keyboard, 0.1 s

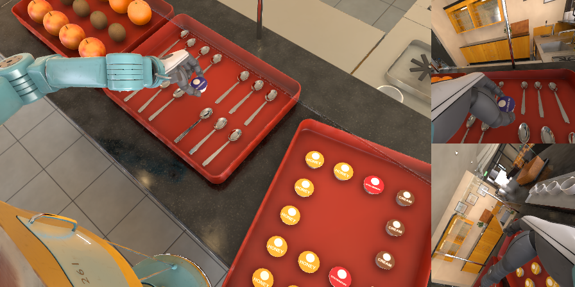R 130 473 -19, -26 -8 96, 91 30 27, 96, tips 15 -12 123, 21 106 124, 4 106 125. L -98 638 487, 45 89 -6, -14 0 -99, 20, tips 15 -23 124, 15 -71 125, 6 -45 65. Camera 720, -8 89 45, 100 9 0

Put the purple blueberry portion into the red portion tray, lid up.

L> d11 r2 s14 e2 x15
